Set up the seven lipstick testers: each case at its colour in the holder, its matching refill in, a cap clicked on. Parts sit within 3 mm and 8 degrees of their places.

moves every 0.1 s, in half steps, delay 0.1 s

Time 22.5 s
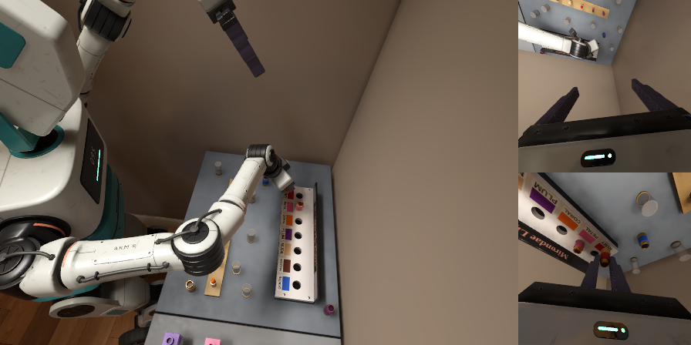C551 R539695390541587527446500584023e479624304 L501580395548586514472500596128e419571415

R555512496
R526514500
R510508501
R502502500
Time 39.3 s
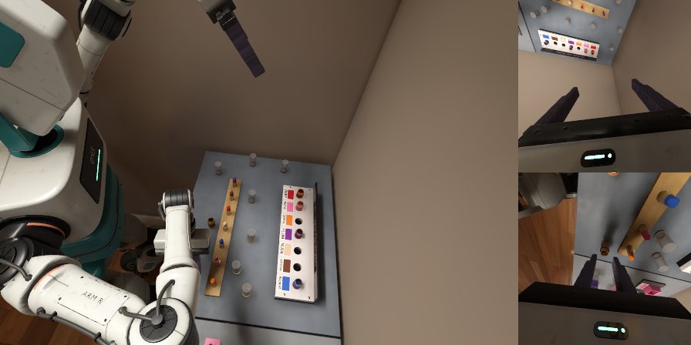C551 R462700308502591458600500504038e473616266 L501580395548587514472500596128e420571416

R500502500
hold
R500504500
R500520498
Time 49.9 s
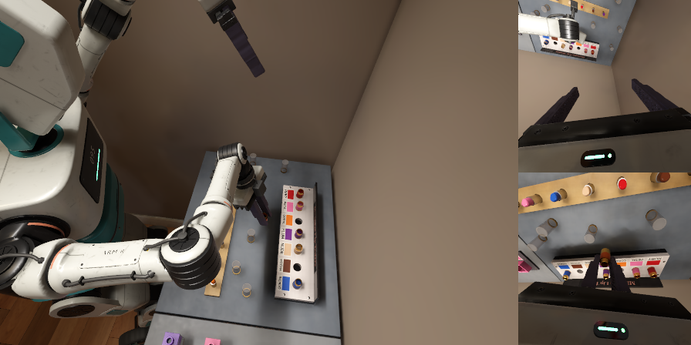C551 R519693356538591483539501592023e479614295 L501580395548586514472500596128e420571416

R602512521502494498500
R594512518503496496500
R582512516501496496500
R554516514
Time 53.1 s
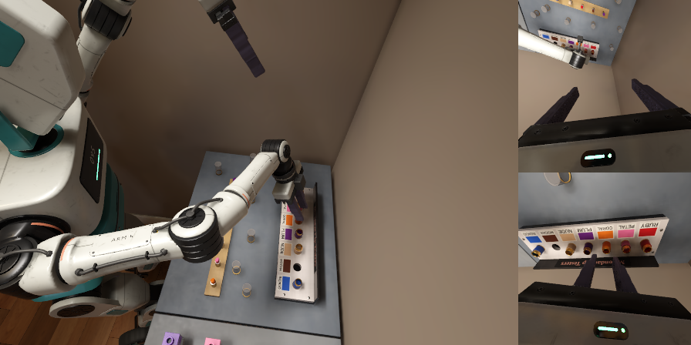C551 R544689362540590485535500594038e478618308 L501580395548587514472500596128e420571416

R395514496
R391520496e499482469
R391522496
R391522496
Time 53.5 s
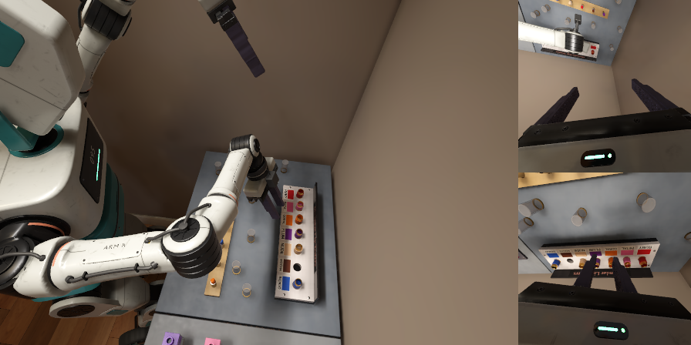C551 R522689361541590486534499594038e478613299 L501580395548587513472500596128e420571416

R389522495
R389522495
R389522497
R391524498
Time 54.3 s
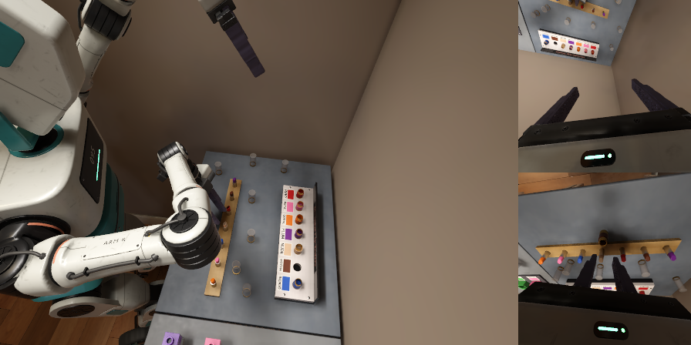C551 R477698360540590485535500594038e478613304 L501580395548587514472500596128e420571416

R488514500
hold
hold
hold
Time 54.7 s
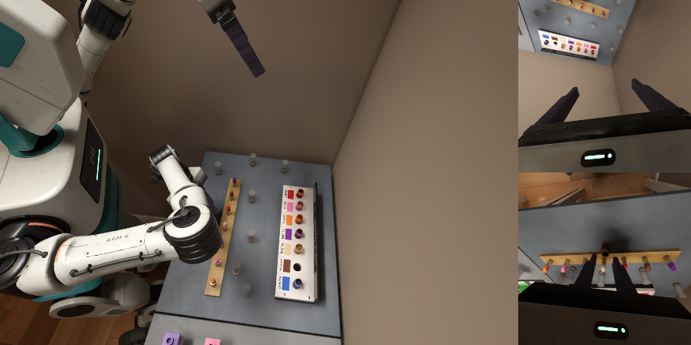C551 R473700360540591485535500594038e478615306 L501580395548586514472500596128e420571416

hold
hold
R502500498
hold
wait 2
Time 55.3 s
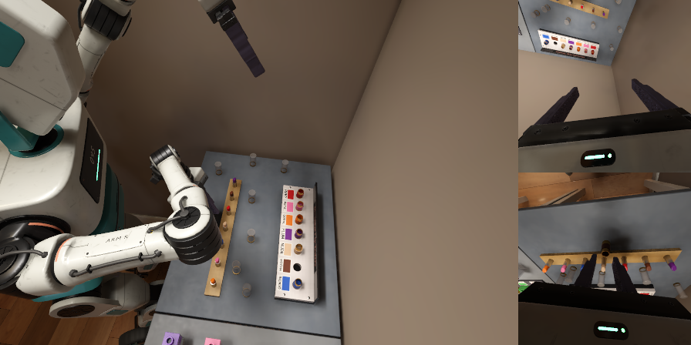C551 R473700359540591485535500594038e478615306 L501580395548586514472500596128e420571416

R500520500
R500540500e500514512
R500542500e500514512
R500532500e504518503
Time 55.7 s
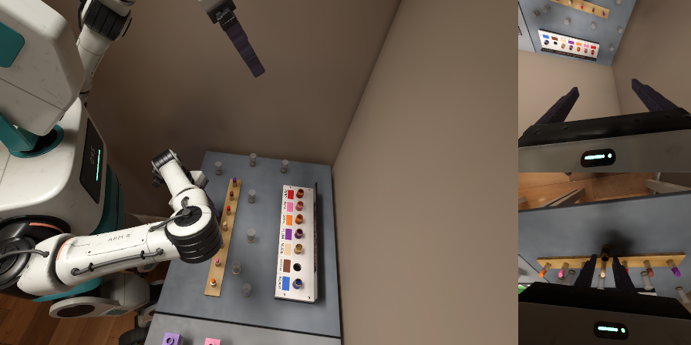C551 R473706359540591485535500594038e478616307 L501580395548587514472500596128e420571416

R500518500
hold
hold
R500500500500500500462
hold
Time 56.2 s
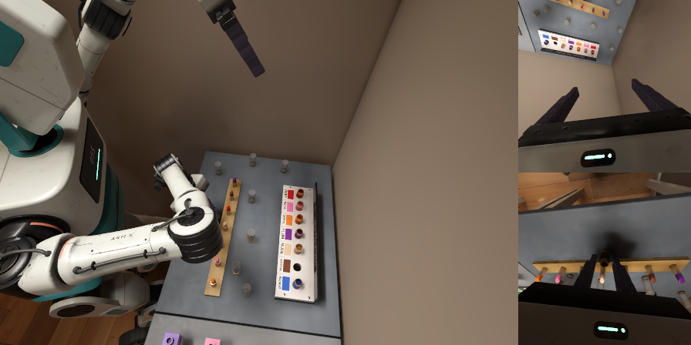C551 R473709360540591485535500594038e478619308 L501580395548586514472500596128e420570416

hold
hold
hold
hold
R500496500
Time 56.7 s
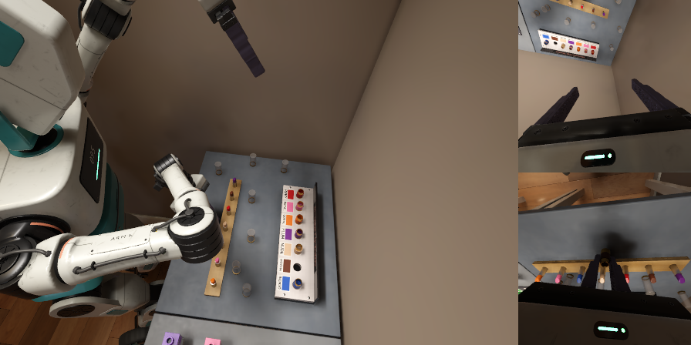C551 R473709359540591485535500594023e478619308 L501580395548586514472500596128e420570416

R500482500
R500464498
R507438495
R518420491
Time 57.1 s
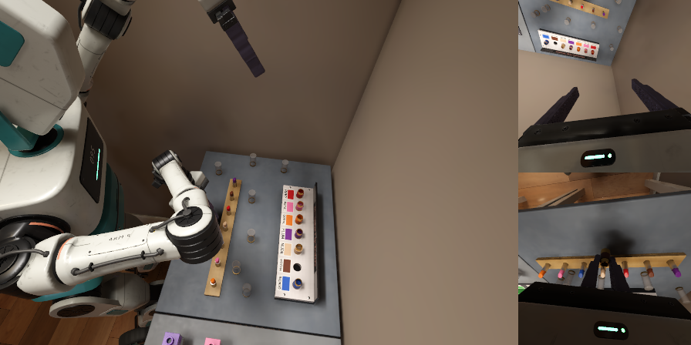C551 R474704359540591485535500594023e478617307 L501580395548586514472500596128e420570416

R539430480
R564452467
R579480457
R588500453
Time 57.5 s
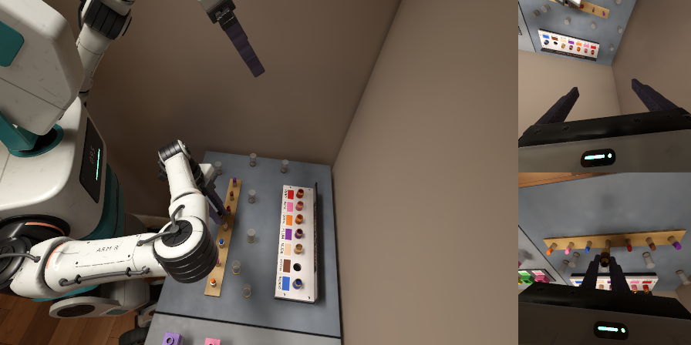C551 R484690354539591485535500594023e477609296 L501580395548586514472500596128e420570416

R590508451
R590508451
R590510451
R590510453
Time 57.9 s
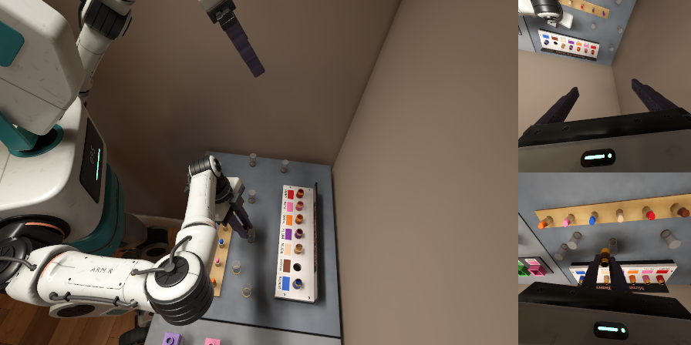C551 R504692343539591485535500594023e477611282 L501580395548586514472500596128e420570416

R590508453
R590508453
R588508453
R588510453
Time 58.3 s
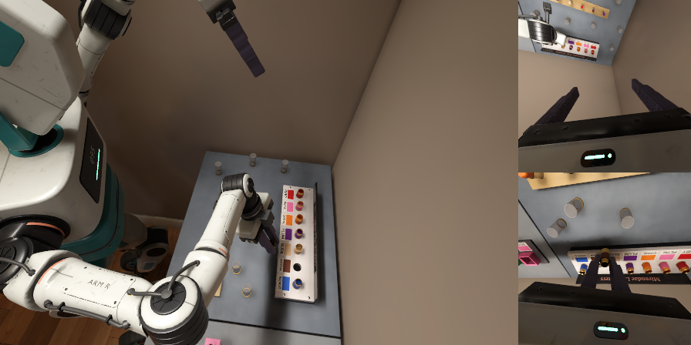C551 R524694332539591485535500594023e476614274 L501580395548586514472500596128e420570416

R582510456e498508490
R568512464
R544512478
R522514489
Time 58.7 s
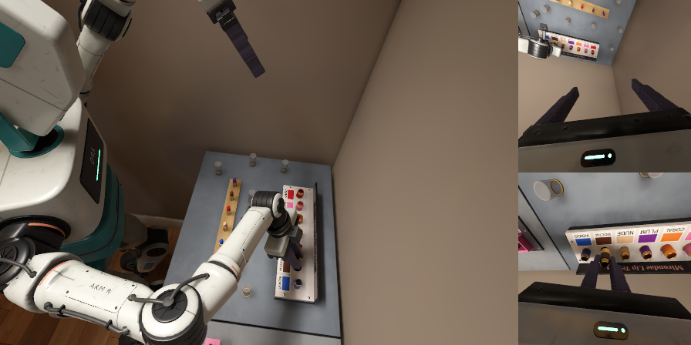C551 R540697323539591485535500594023e476617271 L501580395548586514472500596128e420571416

R509510495
hold
hold
hold
hold
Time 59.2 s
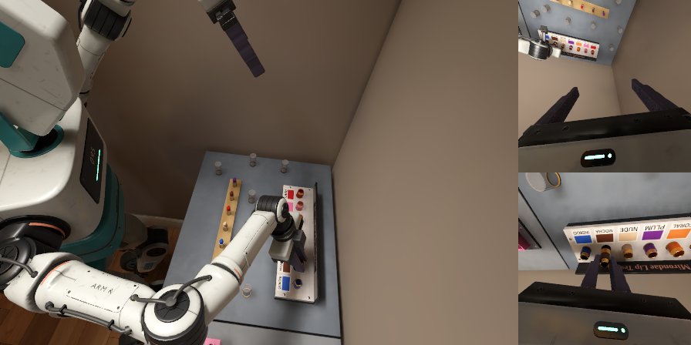C551 R542698323540591485535500594023e476618272 L501580395548586514472500596128e420571416

R500504502
R500510502
R500518502
R500520500
R500522500
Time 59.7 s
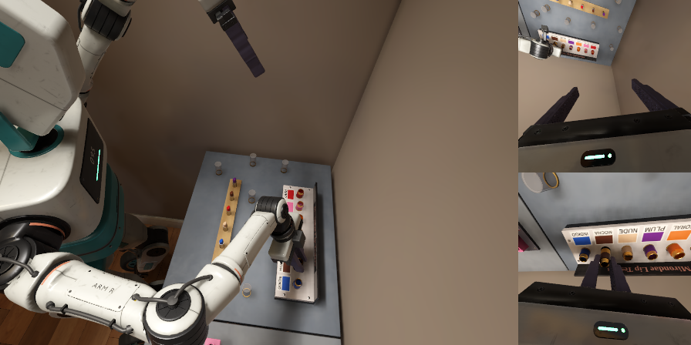C551 R542700323540591485535500594023e476619272 L501580395548586514472500596128e420571416

R500522500500500500515
hold
R500504500
hold
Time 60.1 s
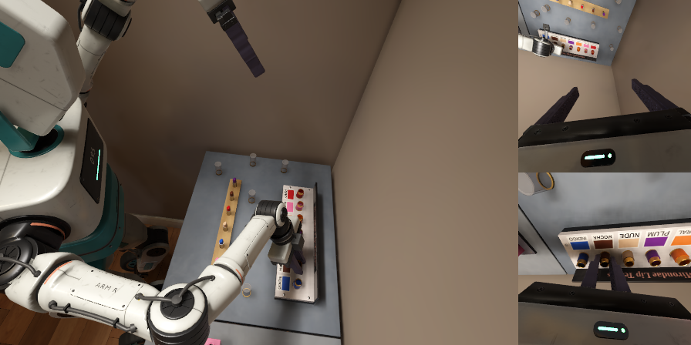C551 R542704323540591485535500594023e477621273 L501580395548586514472500596128e420571416

hold
hold
R500494500
R500474500502496502500
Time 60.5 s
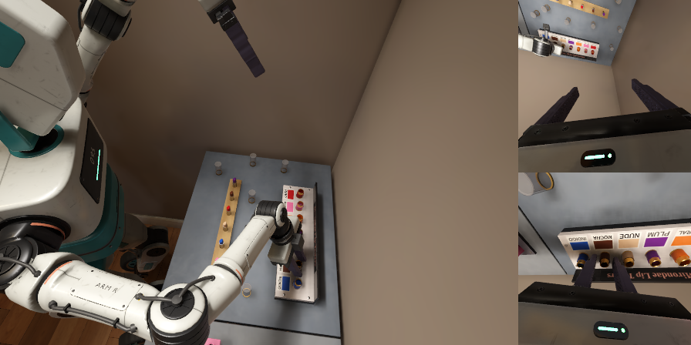C551 R542705323540591485535500594038e477621273 L501580395548586514472500596128e420571416

R496450499501494504500
R482426497501492504500
R464418495501490506497
R435446486501490506500
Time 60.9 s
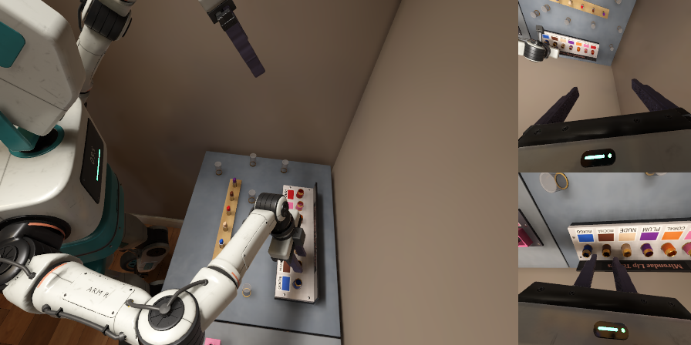C551 R539692323538592488530500595038e475617269 L501580395548587514472500596128e420571416

R408486480501490508500
R396510480501490508500e470494443
R392518480501490508492e470496447
R390522479500490510500
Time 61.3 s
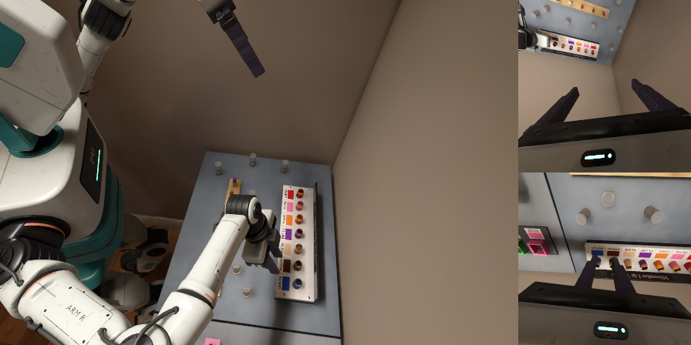C551 R519689319535593492522500598029e469613257 L501580395548587514472500596128e420571416

R392522480500490510500
R392522480501490508500
R394522480501490508500
R402522481501492508500
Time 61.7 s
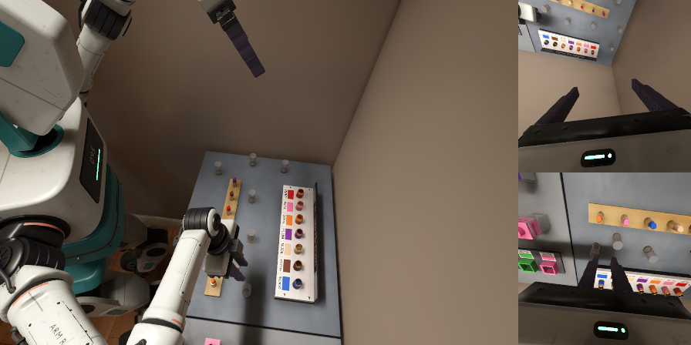C551 R496693314530595496514500599029e462615246 L501580395548587514472500596128e420571416

R414522483501492508500e474510470
R441522489
R469520493501498504500
hold
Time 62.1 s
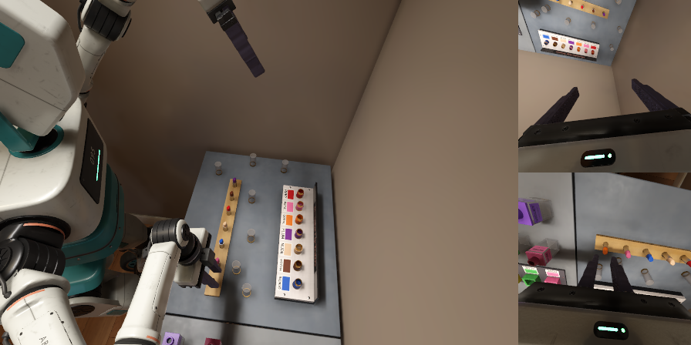C551 R480697311527596498509500600029e456618240 L500580395548587514472500596128e420571416

R498504500500500502500
hold
hold
R500512500
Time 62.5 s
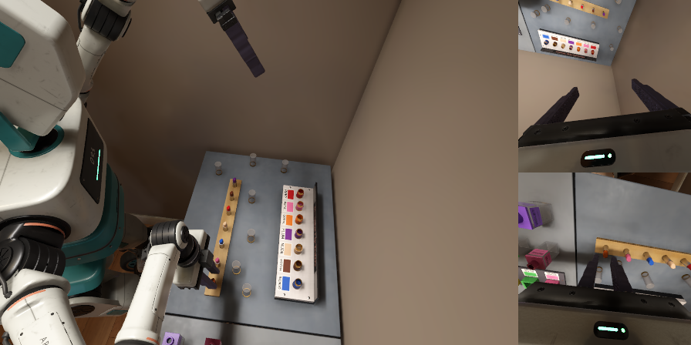C551 R479698311526597498509500600029e456618239 L501580395548586514472500596128e420571416

R500524502
R500536502
R500540500
R500532500
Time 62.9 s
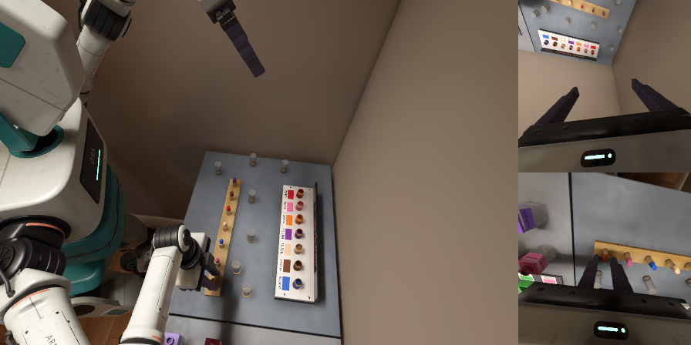C551 R479704311526597498509500600029e457620240 L501580395548586514472500596128e420571416

R500520500
R500510500
hold
hold
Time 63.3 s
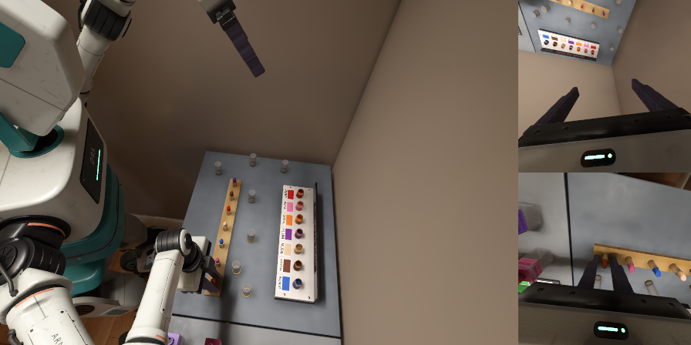C551 R479708311526597498509500600029e458622241 L501580395548586514472500596128e420571416

R500500500500500500471
hold
hold
hold
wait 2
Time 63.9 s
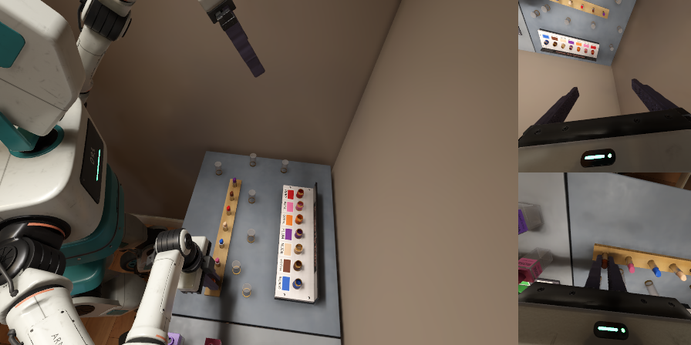C551 R479708311526597498509500600014e458622241 L501580395548586514472500596128e420571416

R500498500
R500482500
R504464503
R520446515
R538434530e517460525
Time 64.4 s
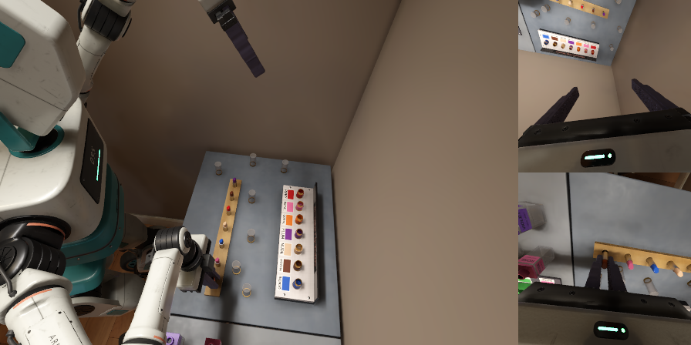C551 R480704312526597498509500600014e458621240 L501580395548586514472500596128e420571416

R556442543
R571458553
R578474560
R580484563
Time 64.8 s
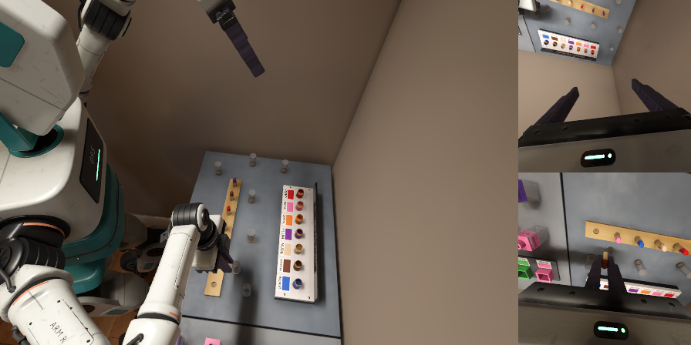C551 R491692320525597497509500600014e464614249 L500580395548586514472500596128e420571416

R582492563e536490568
R582496561e533492574
R582496561
R582498563
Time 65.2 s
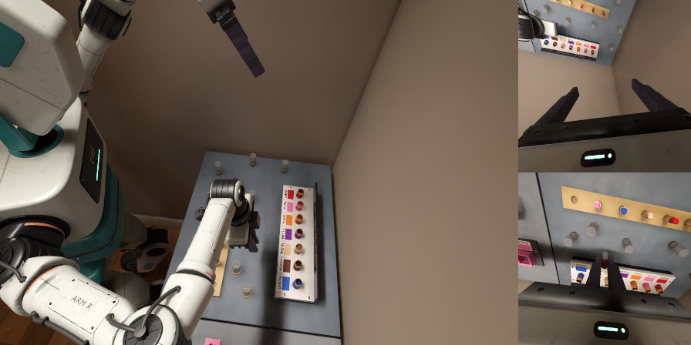C551 R509690334525597497509501600014e472611265 L501580395548586514472500596128e420571416

R582500561
R582500561
R584500561
R582502561
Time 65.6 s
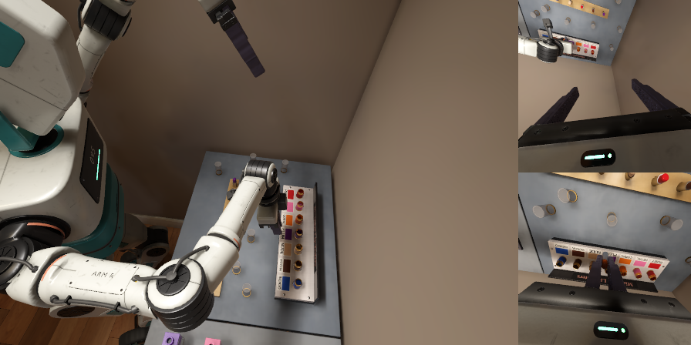C551 R527689348525597497509500600014e478614283 L501580395548586514472500596128e420571416

R575504556
R566504546
R544508529
R524512514
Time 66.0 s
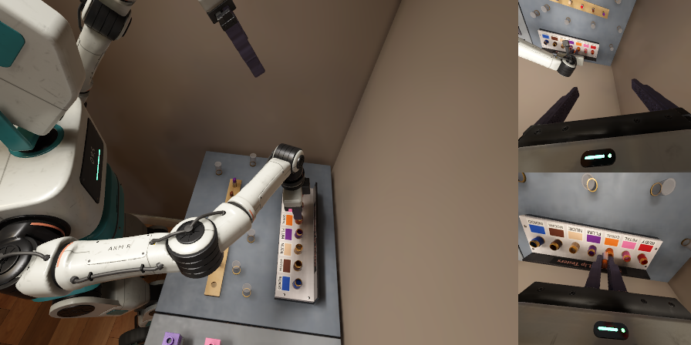C551 R543690360525597498509500600014e479619304 L501580395548586514472500596128e420571416

R512510504
hold
hold
hold
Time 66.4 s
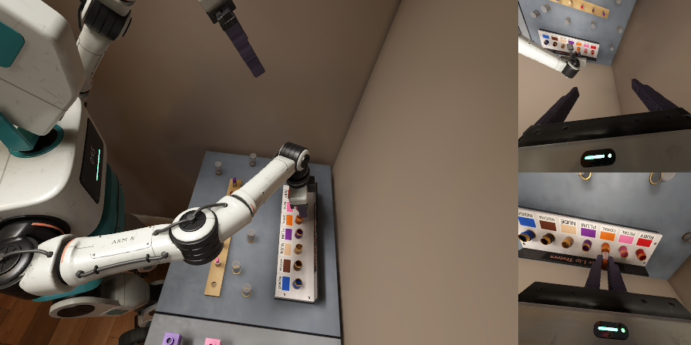C551 R546692362526597498509500600014e478621308 L501580395548586514472500596128e420571416

R500504500
R500512500
R500518500
R500520500
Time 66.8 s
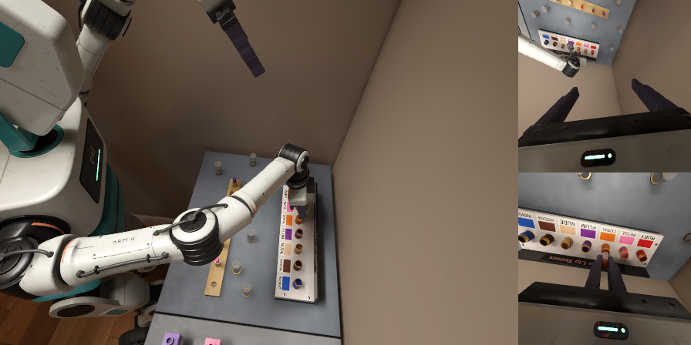C551 R546693362526597498509500600014e478622308 L501580395548586514472500596128e420571416

R500520500
R500520500500500500515
R500512500
R500504500
